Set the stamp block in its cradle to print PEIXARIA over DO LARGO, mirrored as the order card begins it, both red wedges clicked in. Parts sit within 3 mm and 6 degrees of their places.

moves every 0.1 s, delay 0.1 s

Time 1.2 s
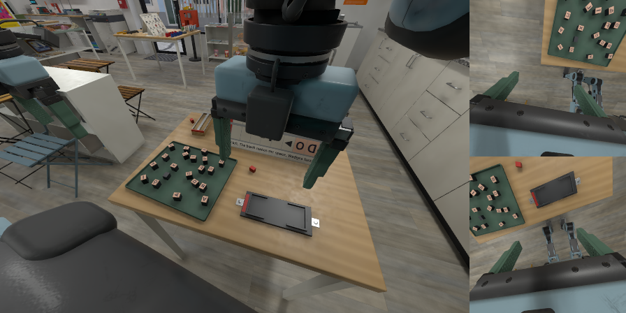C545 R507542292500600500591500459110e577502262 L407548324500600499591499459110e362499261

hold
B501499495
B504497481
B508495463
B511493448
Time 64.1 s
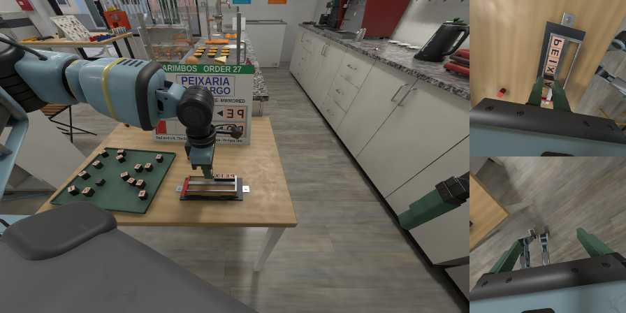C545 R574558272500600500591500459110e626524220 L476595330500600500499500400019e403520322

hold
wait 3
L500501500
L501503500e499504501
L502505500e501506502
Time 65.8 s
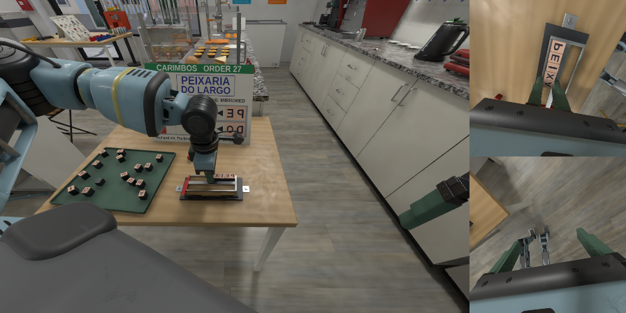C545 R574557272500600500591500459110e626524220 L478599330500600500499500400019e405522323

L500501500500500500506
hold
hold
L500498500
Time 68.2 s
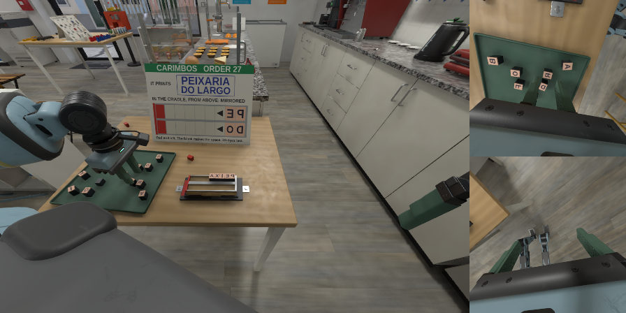C545 R574558272500600500591500459110e626524220 L419597328500600500487500401030e358545283

hold
hold
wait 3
L500506500
L500511500
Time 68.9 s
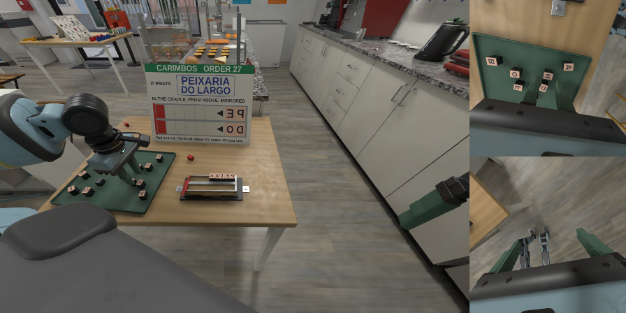C545 R574558272500600500591500459110e626524220 L420597328500600500487500401030e358545283

L500515500
L500515501
L500512500
L500508500
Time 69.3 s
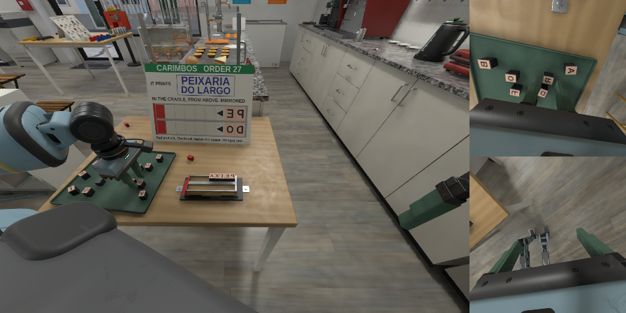C545 R574558272500600500591500459110e626524220 L420603328500600500487500401030e358545283

hold
L500501500500500500483
hold
hold
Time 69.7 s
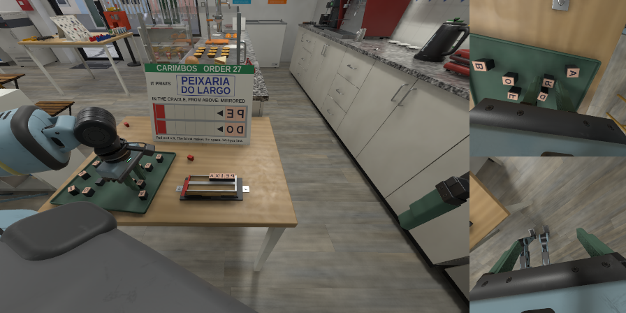C545 R574558272500600500591500459110e626524220 L419605328500600500487500401029e358545283

hold
hold
L500498500500500500493
L500494500500500500504
L500486500
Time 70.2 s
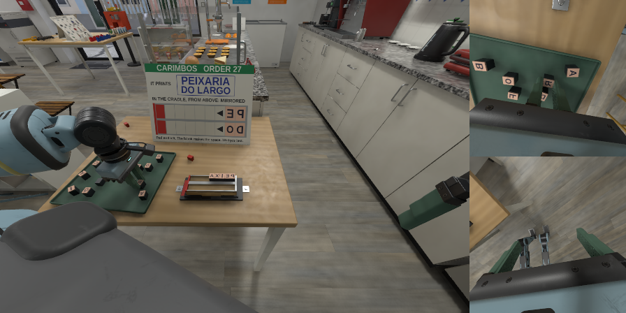C545 R574558272500600500591500459110e626524220 L419604328500600500487500401019e358545283

L500478500
L501473500
L502472500
L509478500500499500500
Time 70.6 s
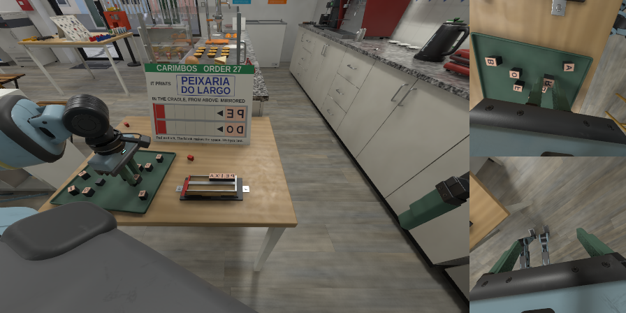C545 R574558272500600500591500459110e626524220 L420595328500600500487500401019e358544284

L519486501
L534493502500498500500
L548497502500497500500
L559500502500496500500e537468546
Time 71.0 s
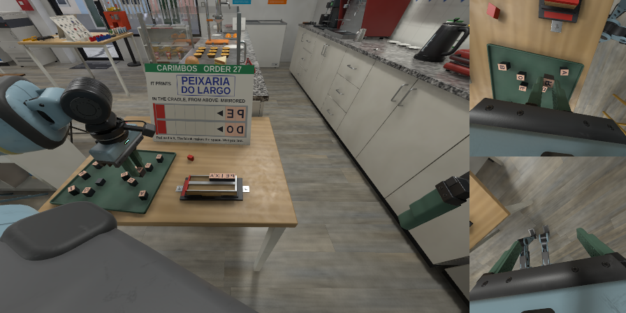C545 R574558272500600500591500459110e626524220 L428589329500600500489500401019e362538290

L564500502500496499500
L566501502499496499500
L562500502500496499500
L551500502500496499500
